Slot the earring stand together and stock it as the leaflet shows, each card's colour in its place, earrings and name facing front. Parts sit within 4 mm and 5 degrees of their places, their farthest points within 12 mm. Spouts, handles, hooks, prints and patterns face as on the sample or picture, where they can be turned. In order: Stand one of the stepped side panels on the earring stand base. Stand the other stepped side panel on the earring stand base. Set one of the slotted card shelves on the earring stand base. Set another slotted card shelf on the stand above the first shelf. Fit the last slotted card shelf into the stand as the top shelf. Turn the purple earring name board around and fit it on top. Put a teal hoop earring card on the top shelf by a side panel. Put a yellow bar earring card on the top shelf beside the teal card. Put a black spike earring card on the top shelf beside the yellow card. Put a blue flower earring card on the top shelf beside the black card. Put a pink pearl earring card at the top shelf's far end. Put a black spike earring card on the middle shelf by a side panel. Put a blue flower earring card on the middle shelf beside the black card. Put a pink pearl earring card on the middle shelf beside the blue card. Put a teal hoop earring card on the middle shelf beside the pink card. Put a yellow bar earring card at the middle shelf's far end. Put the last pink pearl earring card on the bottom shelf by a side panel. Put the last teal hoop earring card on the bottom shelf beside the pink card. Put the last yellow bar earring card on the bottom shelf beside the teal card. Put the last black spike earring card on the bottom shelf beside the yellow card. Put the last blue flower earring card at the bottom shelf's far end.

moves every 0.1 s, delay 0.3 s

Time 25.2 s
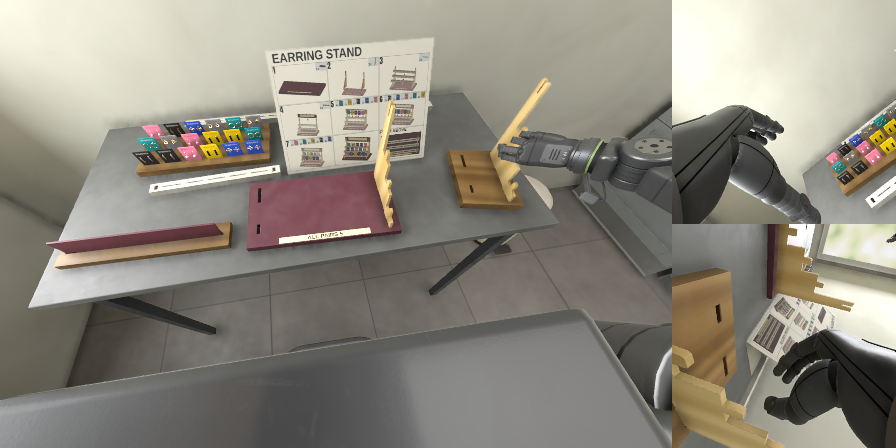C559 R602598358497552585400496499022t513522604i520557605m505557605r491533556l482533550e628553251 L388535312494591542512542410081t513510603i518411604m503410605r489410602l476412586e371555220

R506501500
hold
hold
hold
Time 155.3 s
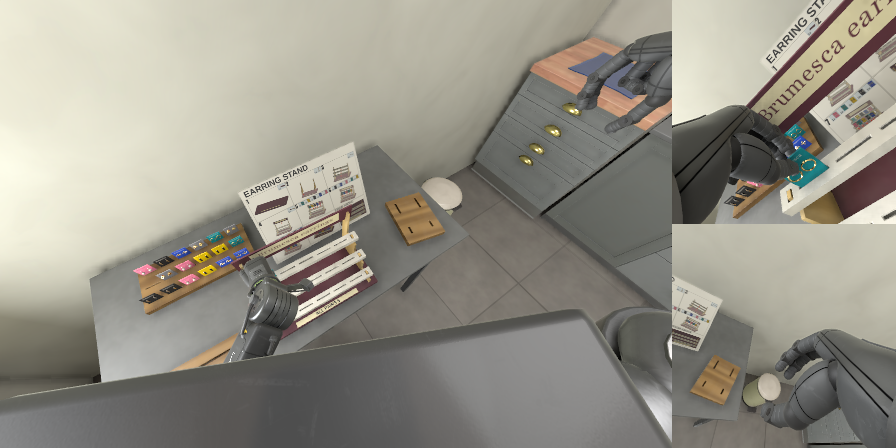C559 R588551323499600500486500599036t513515604i520563605m505563605r491534556l482532550e627539242 L454652303484597516552522418000t513466605i520455605m506456606r491465548l482465543e440622208

L498501499
hold
hold
L498501499m499507497
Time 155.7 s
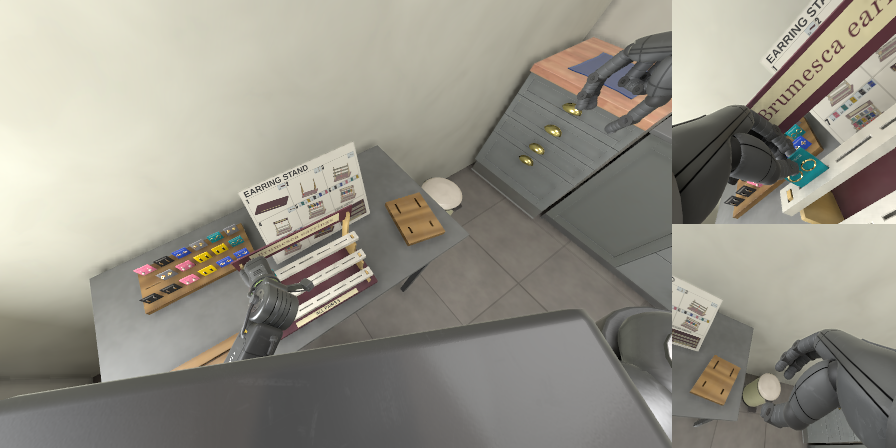C559 R588551323499600500486500599036t513515604i520563605m505563605r491534556l482532550e627539242 L455652303484597516552522418000t513466605i520455605m506456606r491465548l482465543e441622208

hold
hold
L498501499502498502500t501496499i500502499m500504498
L499501499504497504500t500501500i500501500m501500500
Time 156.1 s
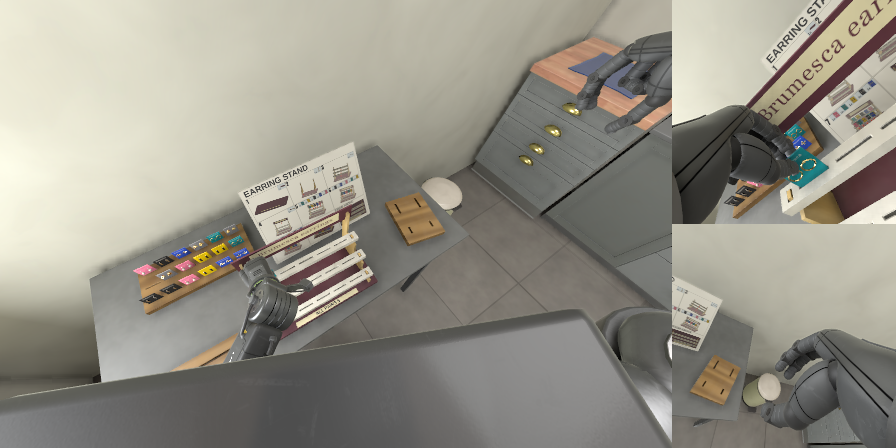C559 R588551323499600500486500599036t513515604i520563605m505563605r491534556l482532550e627540242 L454652303484597516552522418000t513465605i520455605m506456606r491465548l482465543e440622208

L500501499507495506500i500499500m500499500
L501501499509494507500t500501500i500498500m500498500
L501501498509494508500t500502500i500497500m500498500
L501501498508495507500t500503499i500496500m500497499
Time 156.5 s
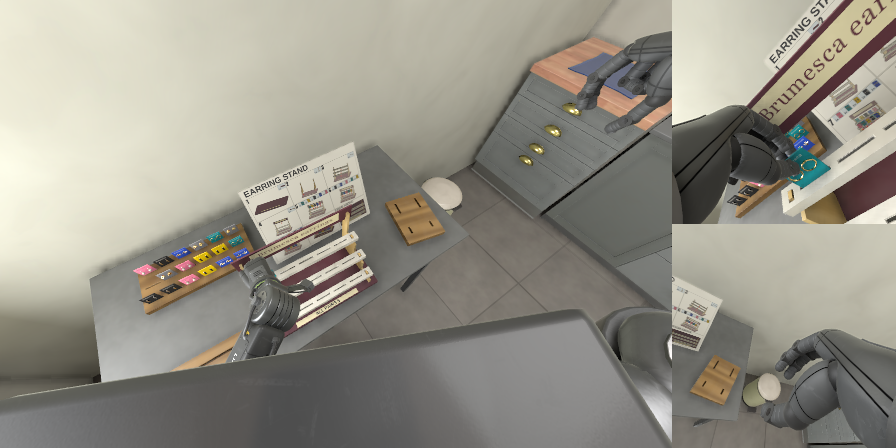C559 R588551323499600500486500599036t513515604i520563605m505563605r491534556l482532550e627539242 L454652303482597517553525419000t513466605i520455605m506455606r491465548l482465543e441622208

L500500499506497505500t500508499i500491500m499492499r500501502l500500501
L500499499504498503500t500508500m499492499r500501504l501502503
L499496499503499503500i500496500r500501503l500501504e505499497
L500492499504499503500e508498495
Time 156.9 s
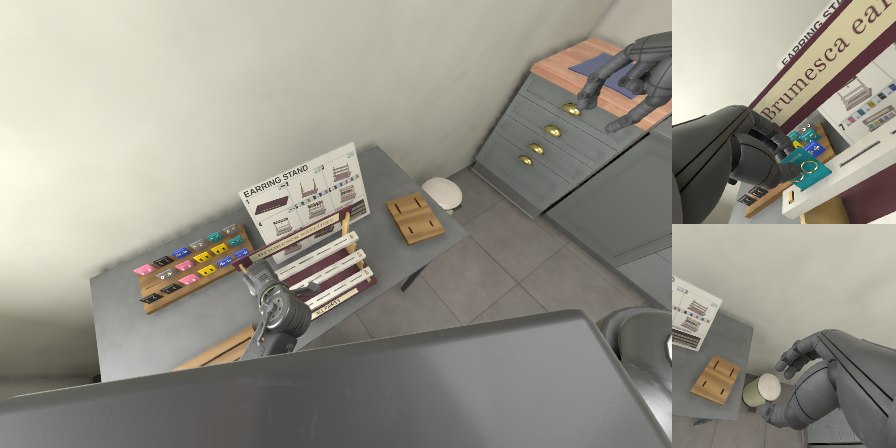C559 R588551323499600500486500599036t513515604i520563605m505563605r491534556l482532550e627540242 L454652303472592526556538426005t513469605i520451605m506452606r491465548l482465543e444622207

L500489498505500504500r500500502l500500501e510497493
L500487498505500505500l500500501e510497492
L500485498505500505500l500500501e507498493
L499481499505500504500r500500502l500500501
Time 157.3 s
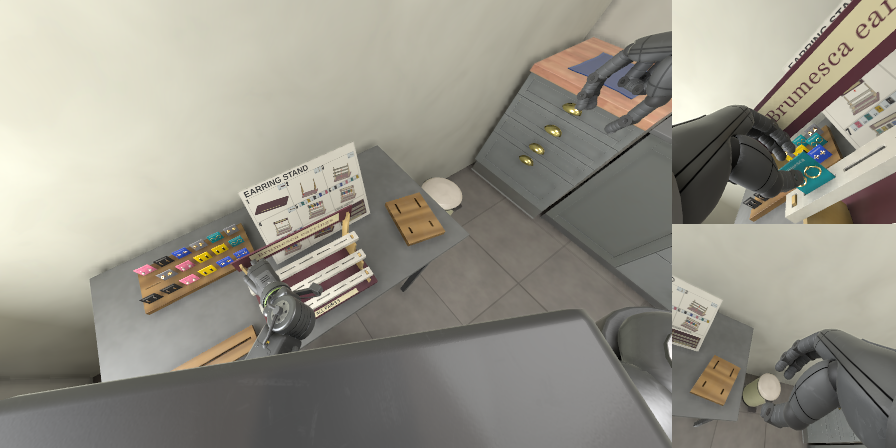C559 R588551323499600500486500599036t513515604i520563605m505563605r491534556l482532550e627539242 L454651303468591528555542428019t513476605i520445605m505445605r491466552l482467547e445622206

L497471500503501502500l501500501
L492461503501501499500r500500502l501500501
L481453509499502494500
L469453515497503491500l500500501
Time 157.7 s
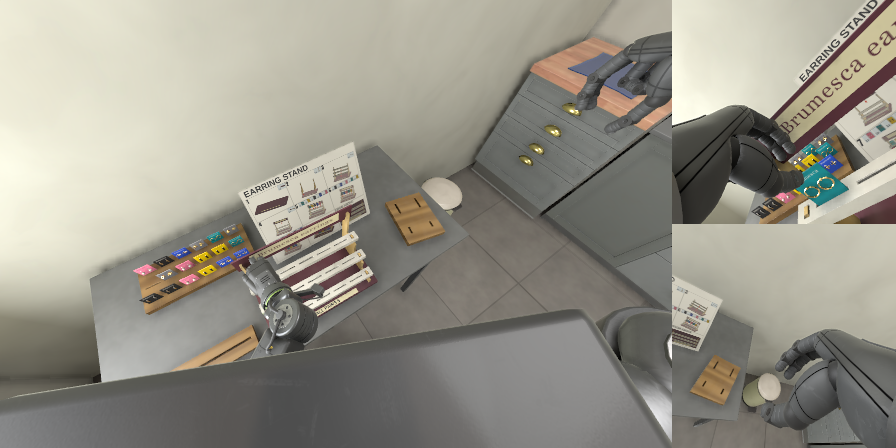C559 R588551323499600500486500599036t513515604i520563605m505563605r491534556l482532550e627539242 L454645303464587534553549431019t513477605i520445605m505444605r491466554l481467548e448621204

L455468522496505487500e485506520
L445488526496506485500e472505523
L440508527497506485500e460502520
R498499499 L440523526497505485500
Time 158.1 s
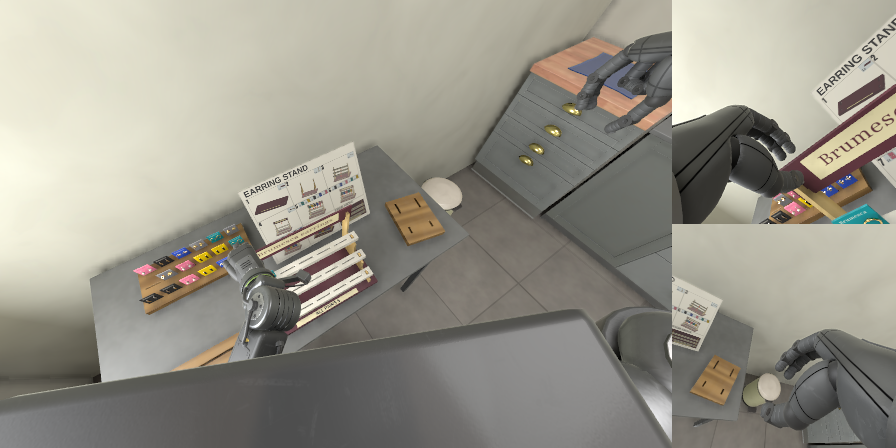C559 R588551323499600500486500599036t513515604i520563605m505563605r491534556l482532550e627540242 L448631306470590533554544429019t513477605i520445605m505444605r491466555l482467550e447622205

L442535523497504486500
L444542521497504486500
L446546519497504487500
L446548518497504487500
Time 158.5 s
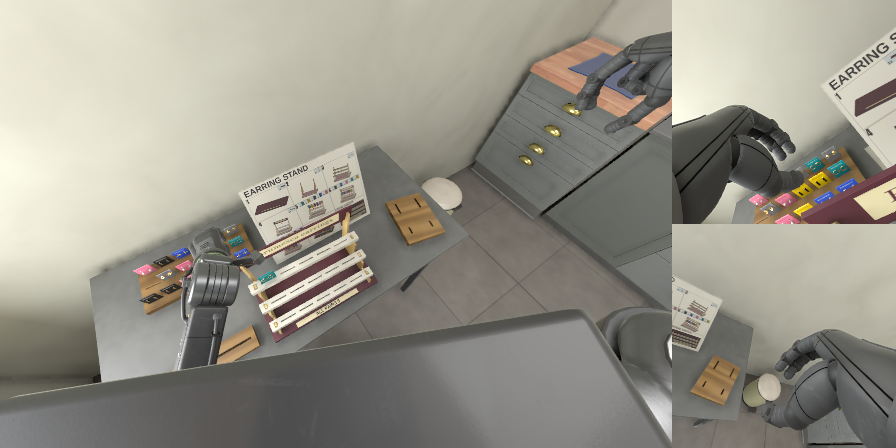C559 R588551322499600500486500599036t513515604i520563605m505563605r491534556l482532550e627539242 L432633314486594530555533423019t513477605i520445605m505444605r491466556l482467550e436623212

L447551517496503488500
L447552516496503488500
L449552515495503488500
L451551514495503488500
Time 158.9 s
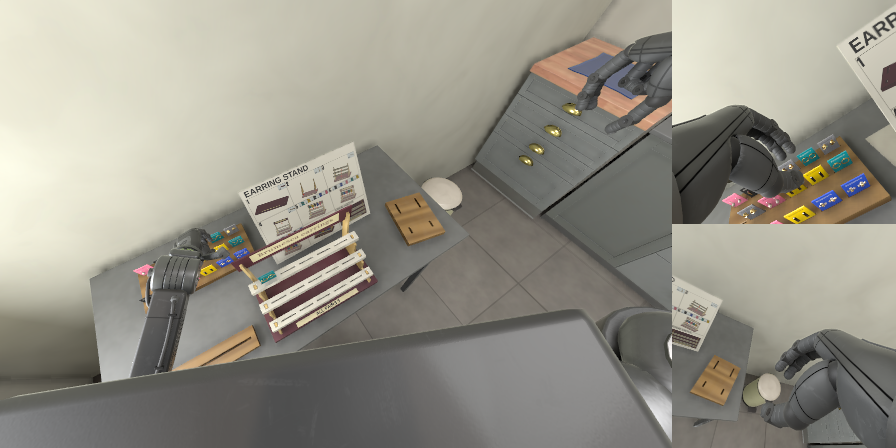C559 R588551322499600500486500599036t513515604i520563605m505563605r491534556l482532550e627539242 L414649322504596526555520419019t513477605i520445605m505444605r491466556l482467550e423620216

L457546511495503490500
L463541509496502491500
L473532505497501493500
L482524502498501495500
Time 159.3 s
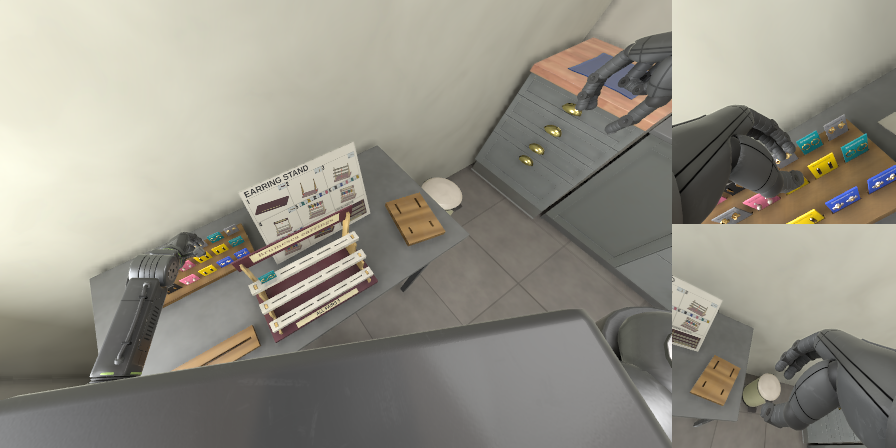C559 R588551322499600500486500599036t513515604i520563605m505563605r491534556l482532550e628539242 L399666328518596520553508416019t513477605i520445605m505444605r491466556l482467550e411616223

L491515500
hold
hold
hold
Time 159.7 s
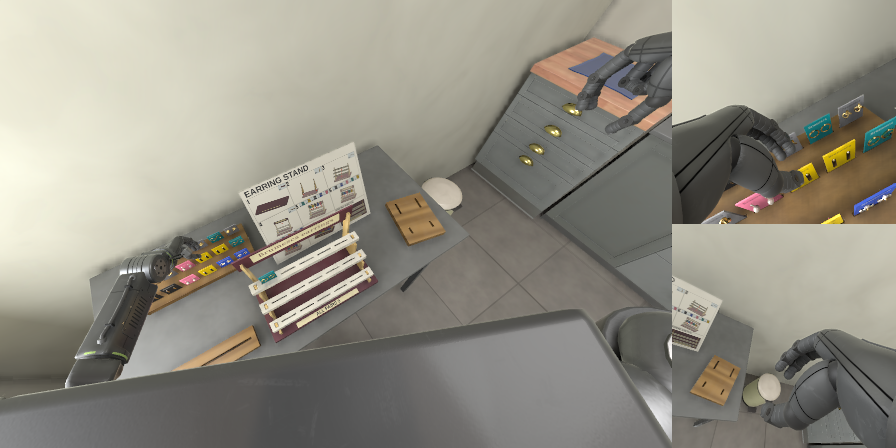C559 R588551322500600500486500599036t513515604i520563605m505563605r491534556l482532550e628539241 L391676330526595517552501414019t513477605i520445605m505444605r491466556l482467550e404613232

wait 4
L501500498
hold
hold
L500499499
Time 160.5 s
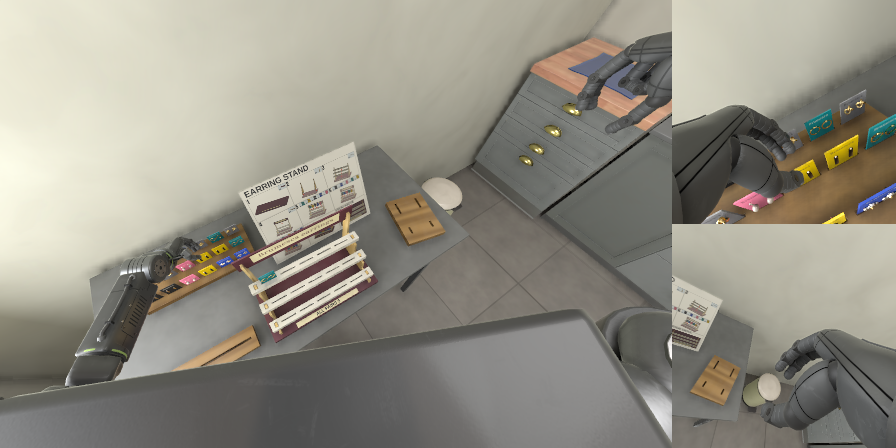C559 R588551322500600500486500599036t513515604i520563605m505563605r491534556l482532550e628539241 L390678330526595516552500414019t513477605i520445605m505444605r491466556l482467550e404612233

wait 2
L500505499t500494500i500504501m500505500
L500510499
L500514499t500494500i500506500m500505500
L500514500499500500500t500494500i500507500m500505500
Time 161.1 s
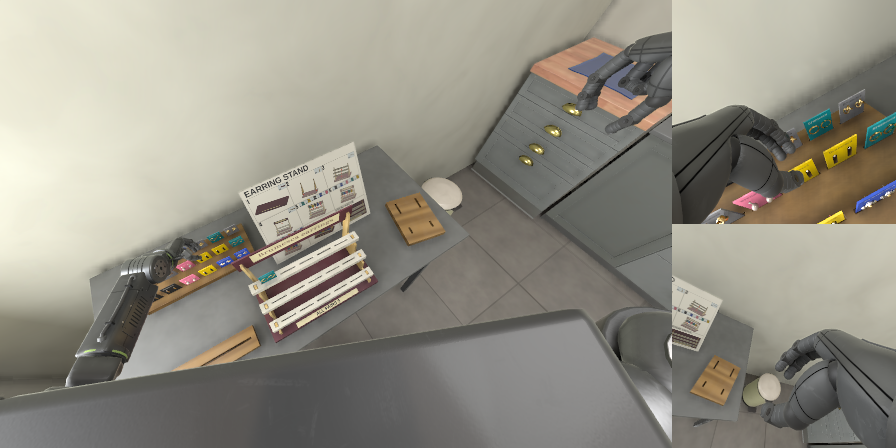C559 R588551322500600500486500599036t513515604i520563605m505563605r491534556l482532550e628539241 L391678330526595516552500414019t513477605i520445605m505444605r491466556l482467550e404612233

L500511499t500494500i500507500m500505500
Lt500494500i500507500m500506500
Lm500506500
Lt500495498i499504498m500501499
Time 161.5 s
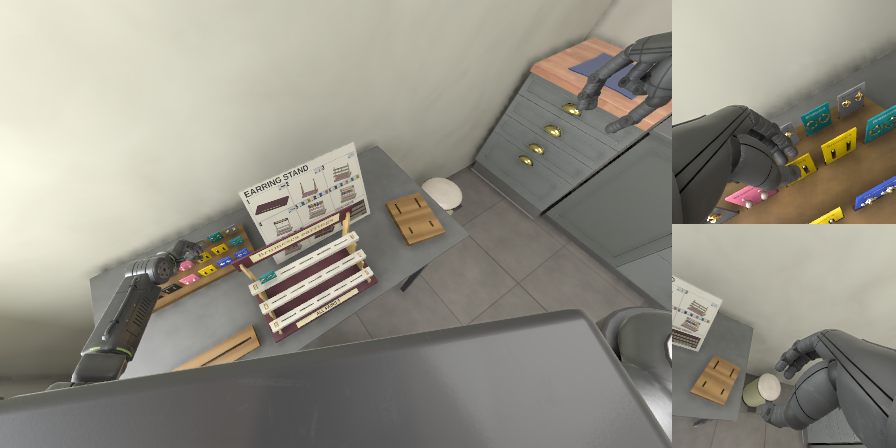C559 R588551322500600500486500599036t513515604i520563605m505563605r491534556l482532550e628539241 L391682330527595516551500414006t513470605i520452606m505451605r491466556l482467550e405613234

Lt501489496i498504499m500501498r500500498l500500498
Li499502499l501500498
Lr500500497
L499499499t501492497i499505498m499503499l501500498
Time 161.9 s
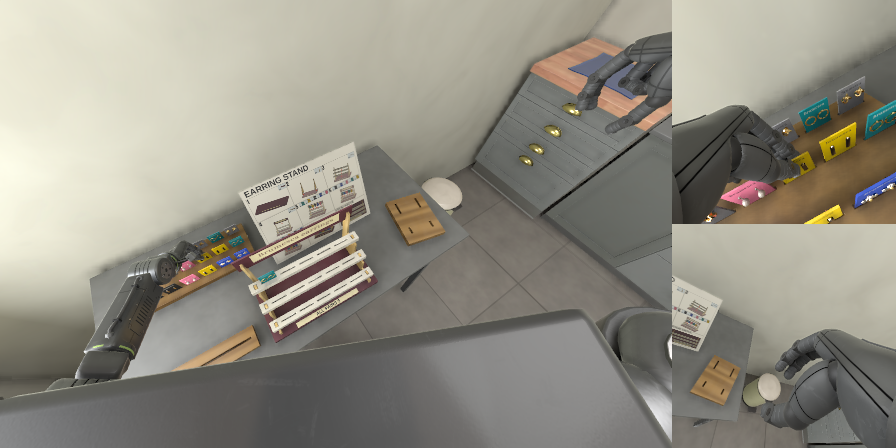C559 R588551322499600500486500599036t513515604i520563605m505563605r491534556l482532550e627539241 L391683330526595515551500414000t513468606i520457606m506456606r491466556l482467550e405613235

L499493499
L500485499r500500498l500500498
L502475497500500499500
L505466495500500498500
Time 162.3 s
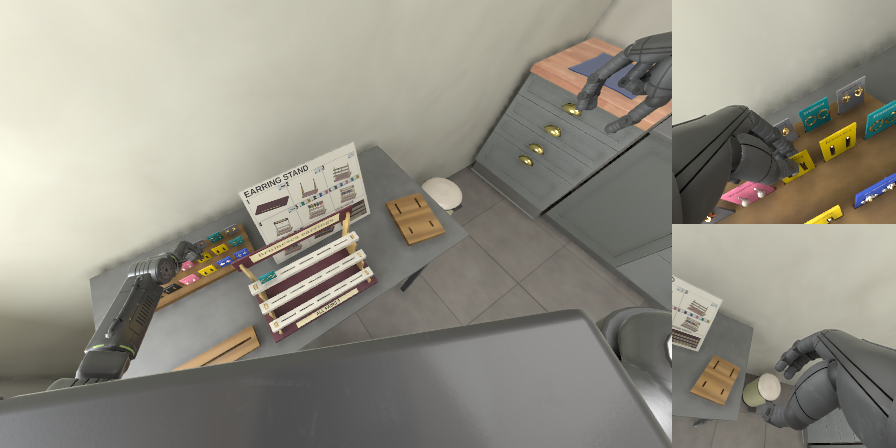C559 R588551322500600500486500599036t513515604i520563605m505563605r491534556l482532550e628539241 L391683330526595515552500414000t513465605i521455606m506454605r491466553l482467548e405613235

L513456492498500495500m500503498r500499498l500499498
L521447491497501492500e483487482
L530443492495503488500e481485486
L537443493495505484500
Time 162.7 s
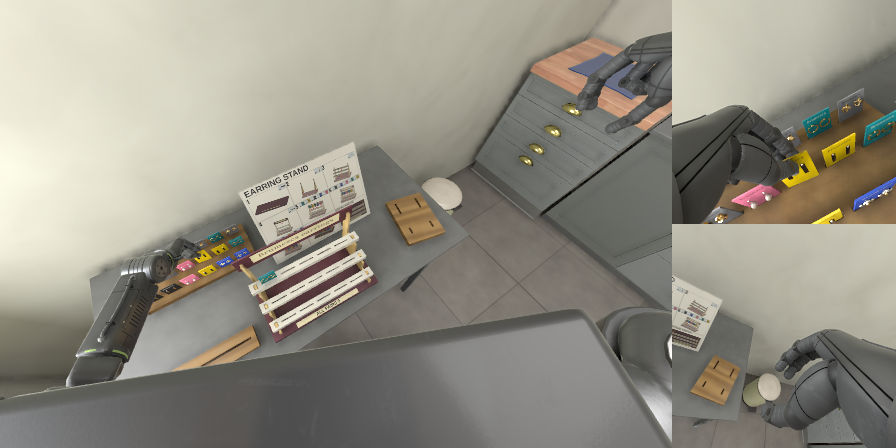C559 R588551322500600500486500599036t513515604i520563605m505563605r491534556l482532550e628539241 L391678329527595515552499414000t513466605i520456606m505454605r492466551l482467546e404612232

L543446496494507482500r500499499
L547448498494508480500
L551451500495508479500
L554454502496508479500
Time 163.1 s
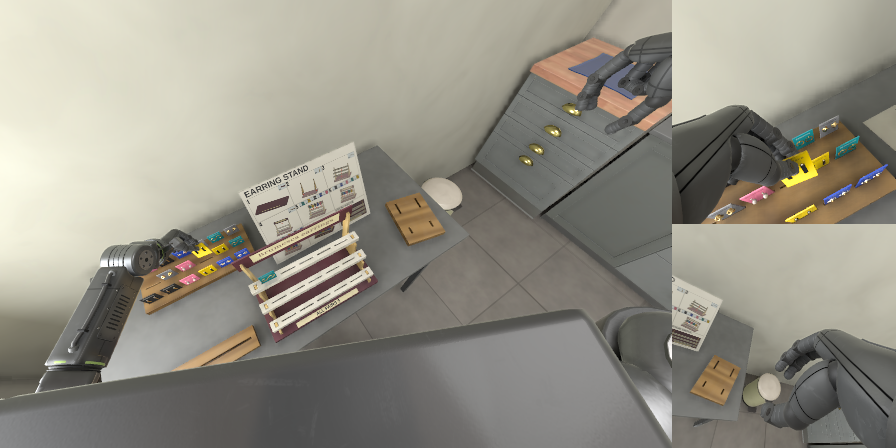C559 R588551322500600500486500599036t513515604i520563605m505563605r491534556l482532550e628539242 L400659327538592511549490414000t513466605i520456606m505454605r492465549l482466544e398608227

L556457503497508480500
L558458503497508481500e501500518
L559460502498507482500e499498518
L560462501500506484500e502501518
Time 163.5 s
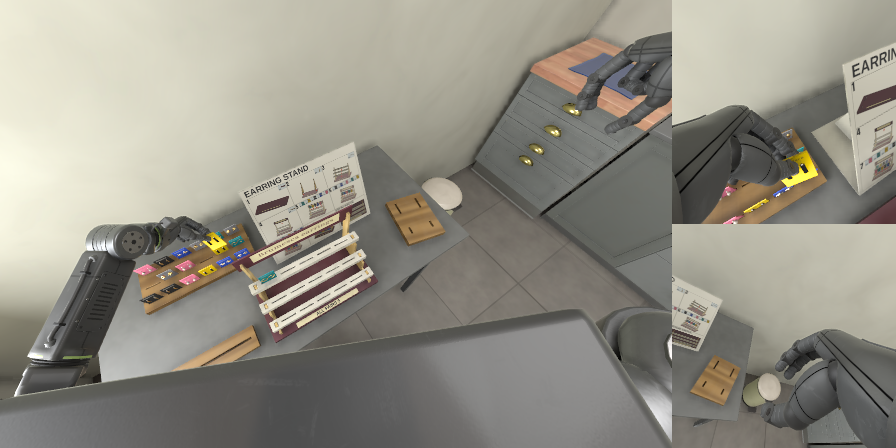C559 R588551322500600500486500599036t513515604i520563605m505563605r491534556l482532550e628539241 L417643327557582502539475411000t513466605i520456606m505454605r492465549l482466544e396606229

L561463498502505488500e502501515
L562465494504503493500e503501513
L561469488507499500500e507505508
L557474482509496507500e519515503
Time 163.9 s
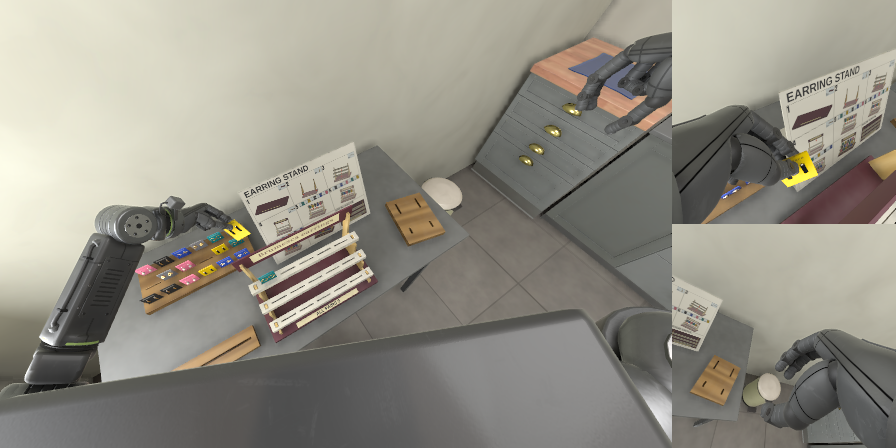C559 R588551322500600500486500599036t513515604i520563605m505563605r491534556l482532550e628539241 L434631327570571496527467409000t513466605i520456606m505454605r492465549l482466544e396607235

L547483477511493512500e525520496
L535491475511490516500
L523501475511489518500
L515509476511489519500
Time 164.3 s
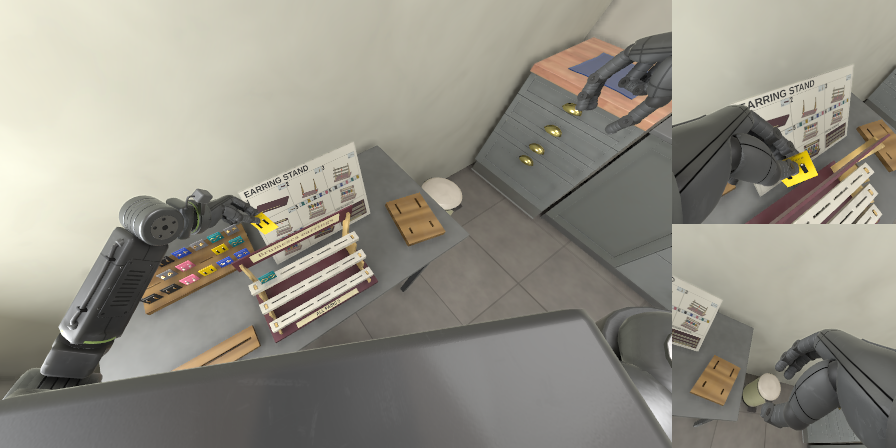C559 R588551322500600500486500599036t513515604i520563605m505563605r491534556l482532550e628539241 L456619325573568499525472407000t513466605i520456606m505454605r492465549l482466544e399608238

L510518476510489519500
L506528476510488519500
L504541478509489518500
L502550480508490516500e517505461
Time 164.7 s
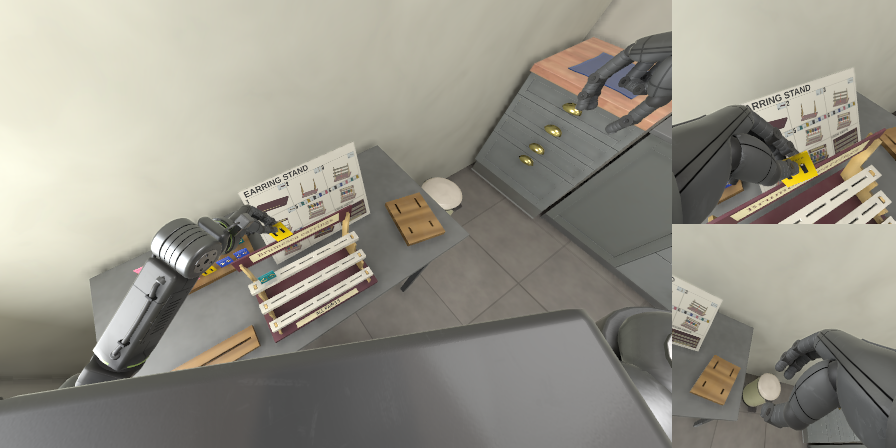C559 R588551322499600500486500599036t513515604i520563605m505563605r491534556l482532550e627539242 L465619317557580516539490408000t513466605i520456606m505454605r492465549l482466544e407614234

L501552484505493512500
L500548489504496508500
L499539493502498505500
L498529496
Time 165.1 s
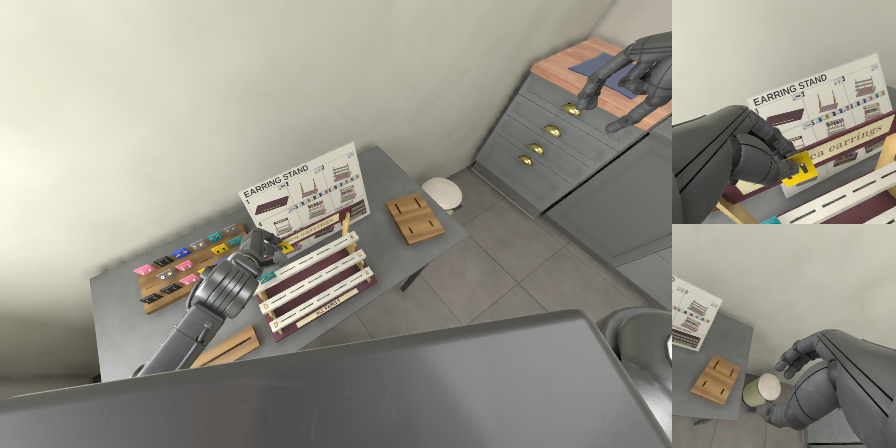C559 R588551322499600500486500599036t513515604i520563605m505563605r491534556l482532550e627539242 L466631311537588530551508414000t513466605i520456606m505454605r492465548l482466544e414618223

L498517498
hold
L499503499
hold
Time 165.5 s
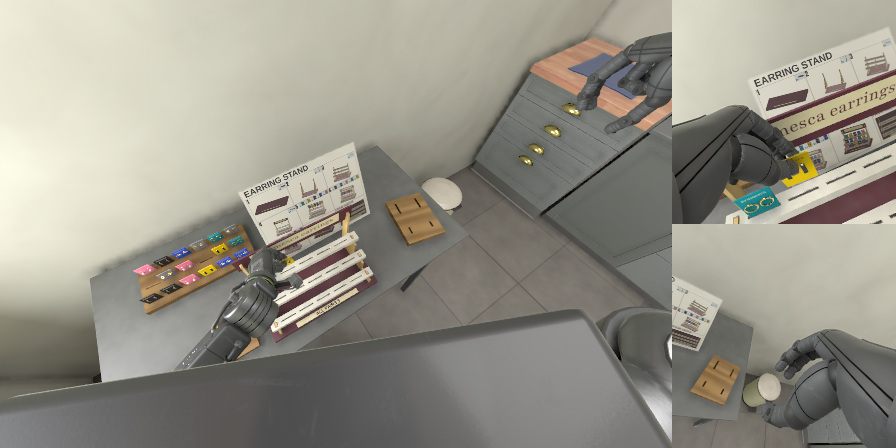C559 R588551322499600500486500599036t513515604i520563605m505563605r491534556l482532550e627539242 L466645309529589534553515417000t513466605i520456606m505454605r492465548l482466544e416618216

hold
hold
hold
hold
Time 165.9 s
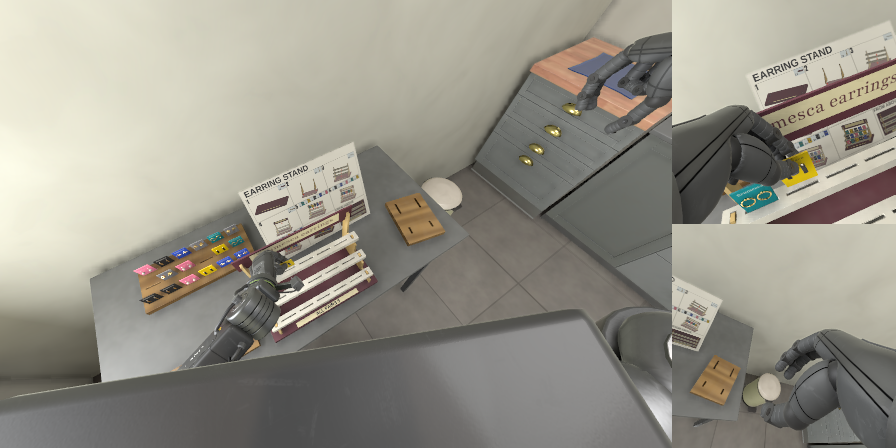C559 R588551322499600500486500599036t513515604i520563605m505563605r491534556l482532550e627539242 L466648308529589534553515417000t513466605i520456606m505454605r492465548l482466544e417618216

L498499500
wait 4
L499501497500497498500
L499504496500495497500
L499505495500493496500
L498506497
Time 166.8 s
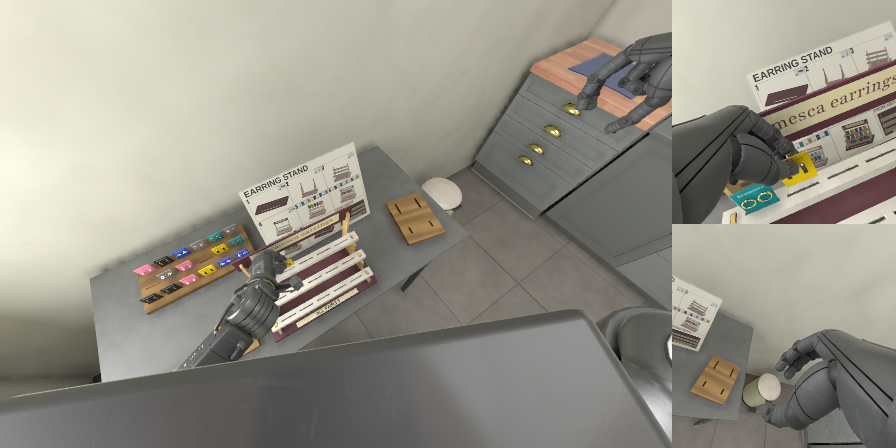C559 R588551322499600500486500599036t513515604i520563605m505563605r491534556l482532550e627539242 L466647309529589534553515417000t513466605i520456606m505454605r492465548l482466544e417618216

L497506498
L497506500499499501500
L500505502497500505500
L503505503495500509500
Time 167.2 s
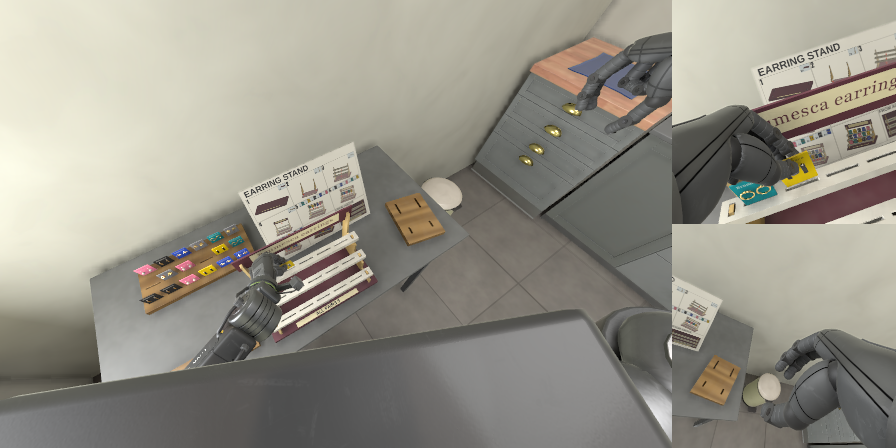C559 R588551322499600500486500599036t513515604i520563605m505563605r491534556l482532550e627539242 L466649308530588536558513420000t513466605i520456606m505454605r492465548l482466544e419618214

L503505503498498510500
L502505503502495510500i498506498m500502499e523508499
L501505502506493509500e527507492
L500504501505494506500e523505491
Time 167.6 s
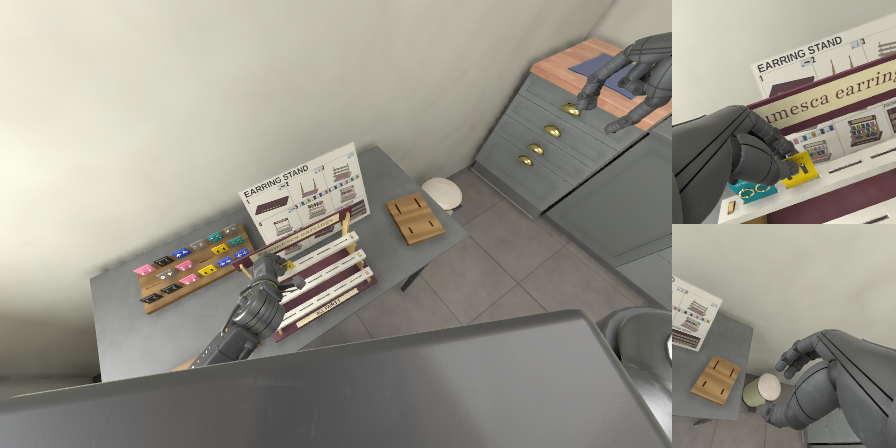C559 R588551322499600500486500599036t513515604i520563605m505563605r491534556l482532550e627539242 L466651308526590534558513420000t513466605i520456606m505454605r492465548l482466544e421619215

hold
hold
L499500500501499501500
hold
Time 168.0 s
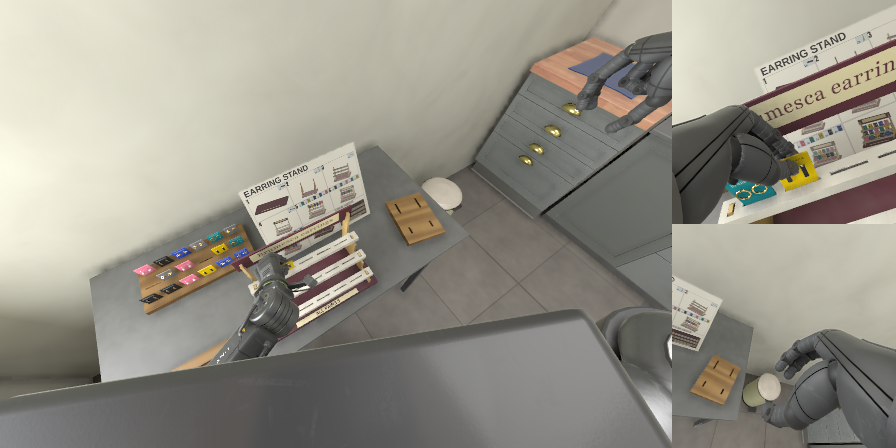C559 R588551322499600500486500599036t513515604i520563605m505563605r491534556l482532550e627539242 L466652310515591538561522424000t513466605i520456606m505454605r492465548l482466544e428622214

L499500499
hold
L499500499501500500500t501495499i499503499m500502500
L499500499503499502500t500499500i500501500m500501500
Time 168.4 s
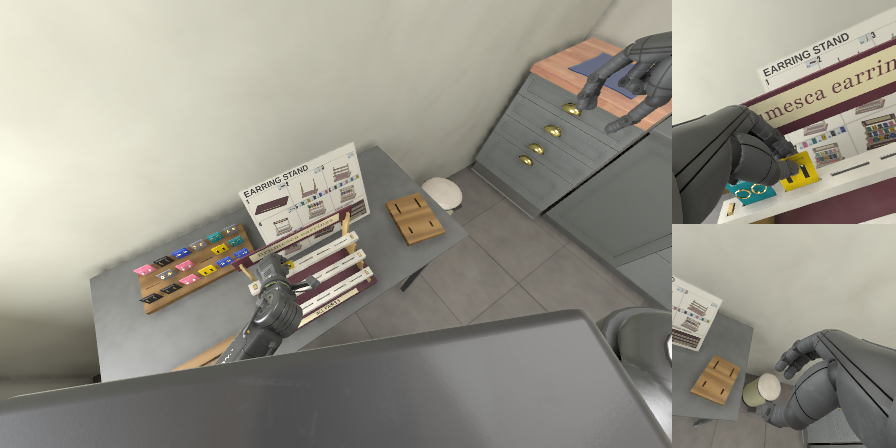C559 R588551322499600500486500599036t513515604i520563605m505563605r491534556l482532550e627539242 L466653310513591540562524425000t513466605i520456606m505454605r492465548l482466544e430622213

L500500499506499504500t500501500i500499500m500499500
L500500498508498506500t500501500i500499500m500498500
L501501498510498506500t500502499i500496500m500497499
L500501498510498507500t500502499i500495500m500497499
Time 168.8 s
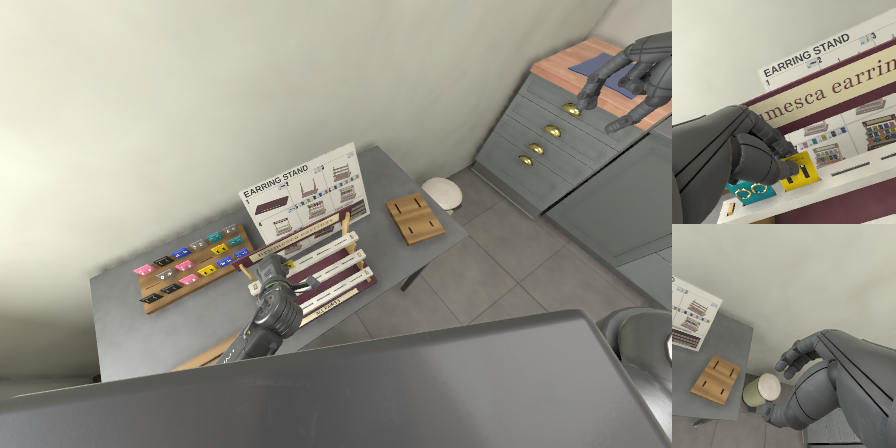C559 R588551322499600500486500599036t513515604i520563605m505563605r491534556l482532550e627539242 L466653310512591541562525426000t513466605i520456606m505454606r492465548l482466544e430622213

L500501499509498506500t500507500i500492499m500493500r500500502l500500501
Lt501510500i501486498m500493501r500502503l500501503
L500498499503499502500t500507500i500489499m500496501r500502503
L500495499503500502500t500503500i500495500m500499500r500501503
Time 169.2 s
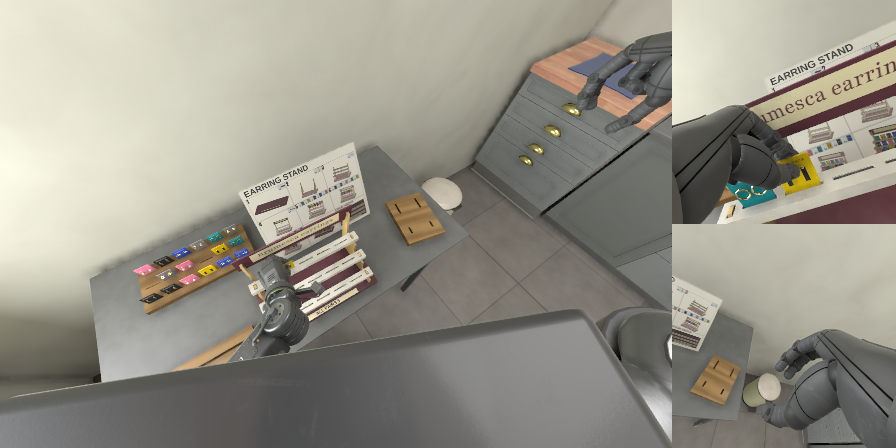C559 R588551322499600500486500599036t513515604i520563605m505563605r491534556l482532550e627539242 L466653310505587550562536430003t512469604i519455606m505451605r492465548l482466544e431622211

L500491498505500503500r500501502l500500501
L500488498506500504500t500499500r500500502l500500501
L500486498506500504500r500500502l500500501
L500485498506500504500l500500501
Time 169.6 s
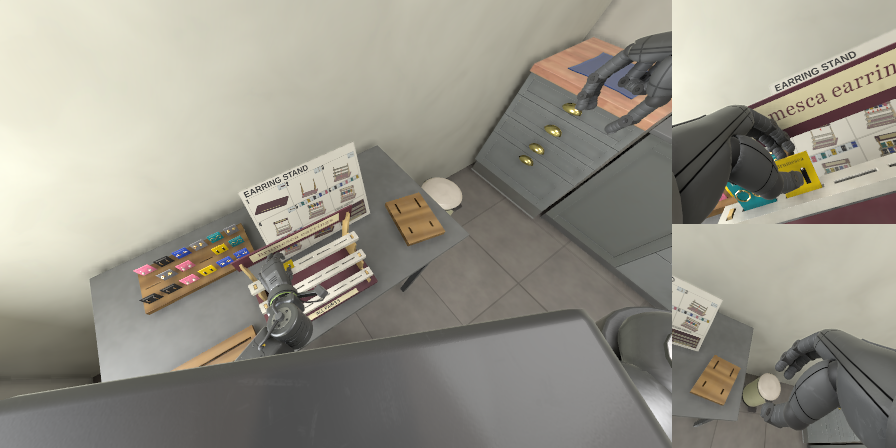C559 R588551322499600500486500599036t513515604i520563605m505563605r491534556l482532550e627539242 L466652310501584554561542433021t513477605i520443605m505445606r492466552l482467547e432622211

L497483494l501500501
L490480486501501500500r500500501l501501502
L480482475498501498500l500500501e474487479
L468492464496502496500l500500501
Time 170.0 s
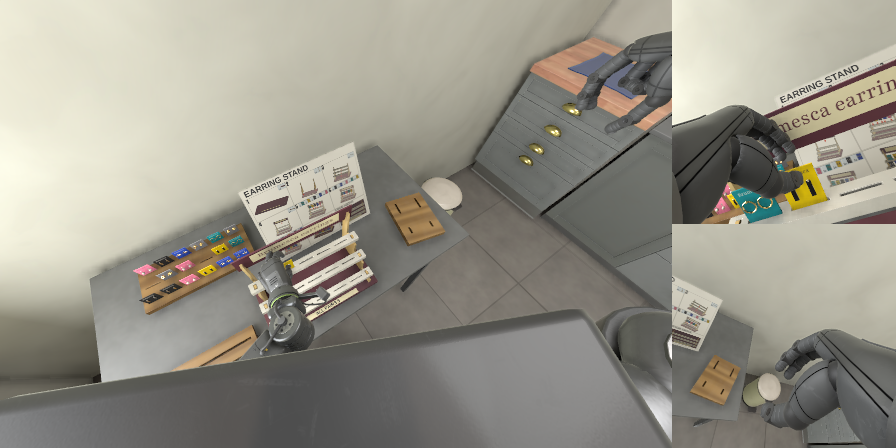C559 R588551322499600500486500599036t513515604i520563605m505563605r491534556l482532550e627539242 L466648310497580560559550436019t513477605i520445605m505445605r492467554l482467548e433622210

L457504459495502495500
L449514459494502495500
L443519465492502495500e442457478
L439521473491502496500e440455489
